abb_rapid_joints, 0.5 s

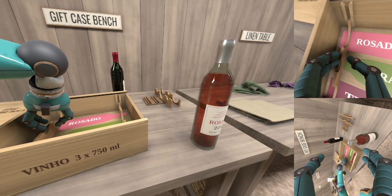R joints 21 79 53 135 -74 95 29, 316 -313 423, 71 36 -61, -55 -25 -79, 98, tips 0 -57 147, 12 58 148, -12 58 148. L joints 71 45 -66 97 -137 100 -12, 543 225 62, 37 41 -84, 32 -90 -29, 18, tips 0 18 145, 12 -16 147, -12 -17 147. Torso joints 481. Base. Head -14 21. Camera 199 -22 256, 91 -22 -35, -23 -97 0
T_ROB_R: MoveAbsJ [21.4,79.5,52.8,135.0,-73.6,95.0,29.0], vmax, fine, tool0;
T_ROB_R: g_MoveTo 97.8;
T_ROB_R: Set_thumb [0.0,-56.9,146.9];
T_ROB_R: Set_index [11.5,58.0,147.9];
T_ROB_R: Set_middle [-11.5,58.0,147.9];
T_ROB_L: MoveAbsJ [71.0,45.0,-65.7,97.0,-136.6,99.8,-12.0], vmax, fine, tool0;
T_ROB_L: g_MoveTo 17.9;
T_ROB_L: Set_thumb [0.0,18.1,145.3];
T_ROB_L: Set_index [11.5,-16.5,146.5];
T_ROB_L: Set_middle [-11.5,-17.3,147.1];
Set_torso [480.7];
Set_base [0.0,0.0,0.0];
Set_head [-13.6,20.5];

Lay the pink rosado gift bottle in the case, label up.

T_ROB_R: MoveAbsJ [11.4,65.5,49.5,136.6,-77.4,91.5,47.1], vmax, fine, tool0;
T_ROB_R: g_MoveTo 108.4;
T_ROB_R: Set_thumb [0.0,-63.3,145.4];
T_ROB_R: Set_index [11.5,62.3,146.1];
T_ROB_R: Set_middle [-11.5,62.3,146.1];
T_ROB_L: MoveAbsJ [82.7,55.1,-69.1,108.8,-121.5,101.2,-8.0], vmax, fine, tool0;
T_ROB_L: g_MoveTo 18.3;
T_ROB_L: Set_thumb [0.0,18.2,145.2];
T_ROB_L: Set_index [11.5,-16.7,146.5];
T_ROB_L: Set_middle [-11.5,-17.2,146.9];
Set_base [0.0,-0.1,0.0];
